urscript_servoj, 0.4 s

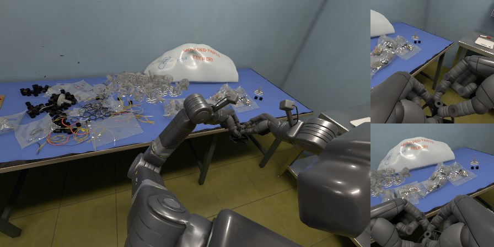R joints 94 17 -68 108 -127 68 -79, 491 140 240, -6 70 -71, 100 9 0, 3, tips 15 34 125, 16 60 126, 6 45 64, -10 42 57, -22 41 52. L joints 50 36 -7 126 62 -91 66, 489 152 219, 6 -71 -70, -100 -9 0, 4, tips 15 -34 124, 16 -60 126, 7 -45 63, -10 -43 56, -22 -41 51. Torso joints 171. Camera -17 167 633, 70 28 -65, 44 -89 9
servoj([1.6342, 0.2948, -1.1910, 1.8924, -2.2137, 1.1877, -1.3716]) # right
rq_move(246) # right
set_thumb([0.015, 0.034, 0.125]) # right
set_index([0.016, 0.060, 0.126]) # right
set_middle([0.006, 0.045, 0.064]) # right
set_ring([-0.010, 0.042, 0.057]) # right
set_little([-0.022, 0.041, 0.052]) # right
servoj([0.8746, 0.6224, -0.1298, 2.2062, 1.0844, -1.5943, 1.1556]) # left
rq_move(245) # left
set_thumb([0.015, -0.034, 0.124]) # left
set_index([0.016, -0.060, 0.126]) # left
set_middle([0.007, -0.045, 0.063]) # left
set_ring([-0.010, -0.043, 0.056]) # left
set_little([-0.022, -0.041, 0.051]) # left
set_torso([0.171])

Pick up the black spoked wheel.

rq_move(255) # right
set_thumb([0.016, 0.042, 0.123]) # right
set_index([0.017, 0.053, 0.124]) # right
set_ring([-0.010, 0.043, 0.056]) # right
set_little([-0.021, 0.041, 0.052]) # right
rq_move(233) # left
set_thumb([0.015, -0.030, 0.124]) # left
set_index([0.016, -0.064, 0.126]) # left
set_middle([0.006, -0.045, 0.064]) # left
set_ring([-0.010, -0.042, 0.056]) # left
set_little([-0.021, -0.042, 0.051]) # left
